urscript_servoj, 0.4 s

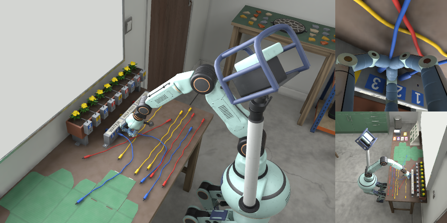R joints -7 29 98 -11 19 -74, 587 63 21, 40 1 -92, -1 100 0, 0, tips 0 -9 132, 3 3 132, -7 5 132. Torso joints 137. Base. Camera -55 1090 1228, 29 -70 -65, -89 -44 8
servoj([-0.1198, 0.4993, 1.7148, -0.2005, 0.3239, -1.2932])
rq_move(255)
set_thumb([0.000, -0.009, 0.132])
set_index([0.003, 0.003, 0.132])
set_middle([-0.007, 0.005, 0.132])
set_torso([0.137])
set_base([0.000, 0.000, 0.0000])

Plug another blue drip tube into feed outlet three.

servoj([-0.1199, 0.4911, 1.7310, -0.2068, 0.3152, -1.2867])
set_thumb([0.000, -0.014, 0.130])
set_index([0.008, 0.005, 0.128])
set_middle([-0.010, 0.005, 0.128])
set_base([0.000, 0.000, -0.0002])
